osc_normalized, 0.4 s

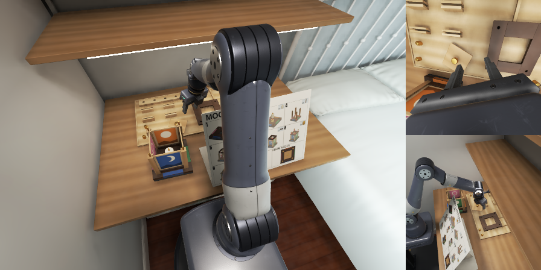R 573 31 107, 20 18 -96, 38 -92 -10, 52. Base. Camera 12 133 655, 58 -17 -80, -28 -96 0

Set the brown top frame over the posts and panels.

[0.146, -0.200, -0.114, -0.131, 0.147, -0.384, 0.05, 0.000, 0.000, 0.000]
